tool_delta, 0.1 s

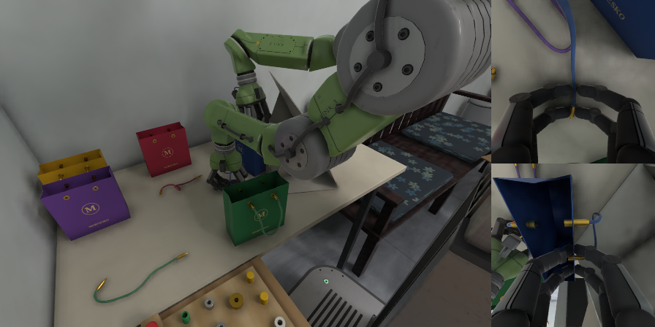R 33 368 681, 20 95 -24, 77 0 64, 0, tips 18 -5 146, 18 7 146, -18 7 146, -18 -5 146. L -65 512 565, 0 100 1, 99 0 -15, 5, tips 18 13 131, 18 -8 131, -18 -11 131, -18 10 130. Base. Camera 509, -1 59 81, 100 2 0

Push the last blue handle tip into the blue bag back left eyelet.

R500500500t500516492i500477487m500477487r500521488 L499501503500500500495t500496500i500504501m500499500r500501500 B500500500
